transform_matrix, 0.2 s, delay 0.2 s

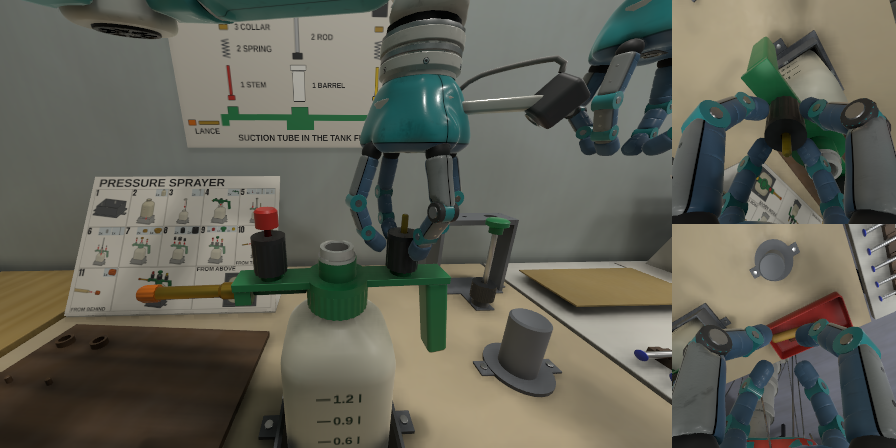R 501 -142 329, -1 0 -100, -76 -64 1, 29, tips 0 -21 123, 21 0 123, 0 21 123, -21 0 123. L 379 52 245, -1 0 -100, -81 -58 0, 34, tips 0 25 123, 24 0 123, 0 -23 123, -24 0 123. Base. Head 22 17. Camera 164 34 321, 89 35 -30, 37 -93 0
right matrix: 0.644 -0.765 -0.006 0.501 -0.765 -0.644 -0.003 -0.142 -0.001 0.006 -1.000 0.329; gripper: 0.029; thumb: 0.000 -0.021 0.123; index: 0.021 0.000 0.123; middle: 0.000 0.021 0.123; ring: -0.021 0.000 0.123
left matrix: 0.581 -0.814 -0.008 0.379 -0.814 -0.581 0.005 0.052 -0.008 0.003 -1.000 0.245; gripper: 0.034; thumb: 0.000 0.025 0.123; index: 0.024 0.000 0.123; middle: 0.000 -0.023 0.123; ring: -0.024 0.000 0.123
base: 0.000 0.000 0.000
head: 0.376 0.300

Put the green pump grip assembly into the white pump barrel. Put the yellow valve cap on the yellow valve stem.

right matrix: 0.644 -0.765 -0.006 0.501 -0.765 -0.644 -0.003 -0.142 -0.001 0.006 -1.000 0.330; middle: 0.000 0.022 0.123; ring: -0.022 0.000 0.123
left matrix: 0.580 -0.814 -0.008 0.379 -0.814 -0.580 0.004 0.052 -0.008 0.004 -1.000 0.250; gripper: 0.039; thumb: 0.000 0.027 0.123; index: 0.026 0.000 0.123; middle: 0.000 -0.026 0.123; ring: -0.026 0.000 0.123
